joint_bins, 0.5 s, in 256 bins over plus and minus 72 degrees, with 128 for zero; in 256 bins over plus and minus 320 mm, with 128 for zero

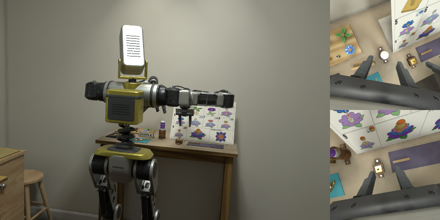R joints 86 68 -86 131 -107 84 64, 391 -248 126, 30 -2 -95, 0 -100 2, 50. L joints 80 7 -68 93 -117 95 43, 468 -71 189, 32 -22 -92, -57 -82 -1, 60. Torso joints 424. Base. Camera -1604 -521 492, 97 20 -14, 21 -98 5

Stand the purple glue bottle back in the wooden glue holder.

done
